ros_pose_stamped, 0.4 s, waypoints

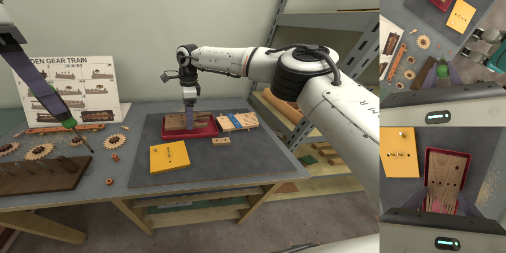R 599 -119 72, 0 0 -100, 99 -13 0, 96. L 458 216 277, 0 0 -100, -82 -58 0, 31. Base. Camera 152 -19 425, 74 -17 -65, -23 -97 0
right_pose: {position: {x: 0.5991, y: -0.1189, z: 0.0719}, orientation: {x: -0.752, y: -0.659, z: 0.001, w: 0.001}}
right_gripper: {position: 0.0960}
left_pose: {position: {x: 0.4581, y: 0.2156, z: 0.2773}, orientation: {x: 0.888, y: -0.459, z: 0.000, w: 0.000}}
left_gripper: {position: 0.0307}
base: {forward: 0.0000, left: 0.0000, turn_left: 0.000}

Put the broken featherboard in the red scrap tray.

right_pose: {position: {x: 0.6004, y: -0.1180, z: 0.0594}, orientation: {x: -0.752, y: -0.659, z: 0.000, w: 0.002}}
right_gripper: {position: 0.0860}
left_pose: {position: {x: 0.4578, y: 0.2156, z: 0.2778}, orientation: {x: 0.888, y: -0.459, z: 0.000, w: 0.000}}
left_gripper: {position: 0.0000}
